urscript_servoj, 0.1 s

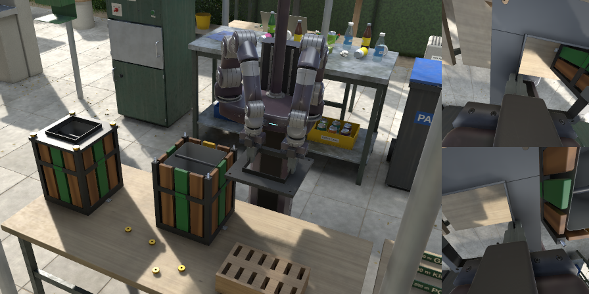R joints -40 18 35 93 -1 33 41, 353 52 381, 1 0 -100, -1 -100 0, 3. L joints 7 -2 52 102 0 28 -7, 355 225 384, 0 0 -100, -1 -100 0, 3. Torso joints 772. Base. Camera 1749 567 1323, -78 -36 -51, -43 90 2
servoj([-0.6929, 0.3223, 0.6135, 1.6193, -0.0121, 0.5834, 0.7092]) # right
rq_move(247) # right
servoj([0.1203, -0.0412, 0.9092, 1.7789, -0.0014, 0.4962, -0.1264]) # left
rq_move(247) # left
set_torso([0.772])
set_base([0.000, 0.000, 0.0000])

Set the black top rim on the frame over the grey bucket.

servoj([-0.6332, 0.2252, 0.5829, 1.6749, -0.0008, 0.6571, 0.6403]) # right
rq_move(255) # right
servoj([0.0400, -0.1062, 0.8444, 1.8052, -0.0020, 0.5961, -0.0512]) # left
rq_move(254) # left
set_base([0.000, 0.000, 0.0001])
